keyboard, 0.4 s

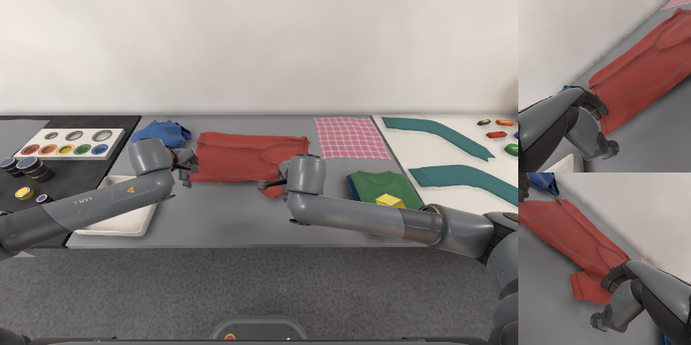R 78 510 365, 1 100 -1, -1 1 100, 51, tips 17 14 124, 27 80 125, 6 81 125, -16 81 121. L -217 513 416, 0 100 1, -1 1 -100, 51, tips 17 -14 124, 27 -81 124, 6 -82 125, -16 -81 121. Base. Head 0 50. Camera 1333, 0 77 64, 100 0 0

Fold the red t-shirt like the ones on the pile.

R> j1 L> a1 f1
